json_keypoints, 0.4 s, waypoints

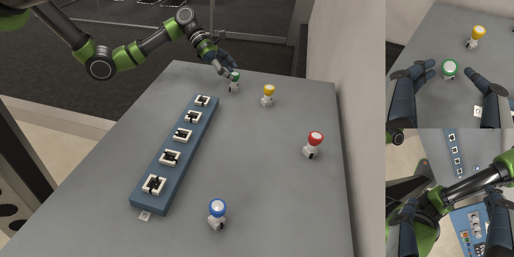R 219 -248 1426, 11 -1 -99, 61 -79 7, 126, tips 0 -75 146, 12 74 147, -12 74 147. L 688 7 937, 64 -38 -67, -50 -86 0, 55, tips 0 37 146, 12 -35 147, -12 -35 147. Base. Camera 292 -695 1376, 24 71 -66, 94 -35 -3
{"right": {"points": [205.9, -246.8, 1545.0, 173.9, -190.8, 1420.2, 263.6, -305.6, 1431.2], "thumb": [0.0, -74.8, 145.6], "index": [11.5, 73.6, 146.7], "middle": [-11.5, 73.6, 146.7]}, "left": {"points": [611.0, 52.1, 1016.8, 669.2, -25.6, 936.9, 707.0, 39.1, 936.7], "thumb": [0.0, 36.9, 146.0], "index": [11.5, -35.1, 147.0], "middle": [-11.5, -35.1, 147.0]}, "base": [0.0, 0.0, 0.000]}

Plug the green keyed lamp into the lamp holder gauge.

{"right": {"points": [205.7, -246.8, 1545.0, 173.8, -190.8, 1420.2, 263.4, -305.7, 1431.2]}, "left": {"points": [618.3, 47.8, 1005.6, 681.0, -22.6, 925.8, 710.3, 27.7, 925.7], "thumb": [0.0, 28.0, 146.0], "index": [11.5, -26.2, 147.0], "middle": [-11.5, -26.2, 147.0]}}
